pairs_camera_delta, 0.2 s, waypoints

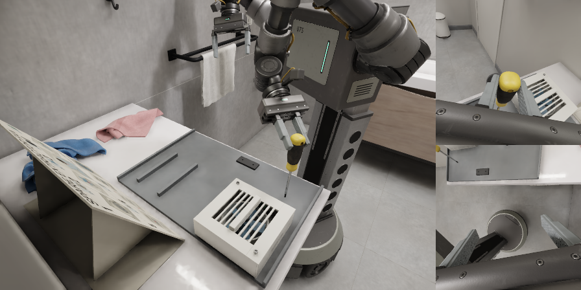R 48 -335 894, 4 98 18, -91 -4 40, 110. L 183 -5 575, 24 88 -42, -96 15 -22, 32. Base. Camera 527, 0 -81 -59

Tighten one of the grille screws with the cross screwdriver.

R: position x=+0 y=+1 z=-1 rotation rx=+0.1 ry=+0.0 rz=+0.0 | L: position x=+0 y=+4 z=+2 rotation rx=+9.7 ry=-1.4 rz=+1.9 grip=-2
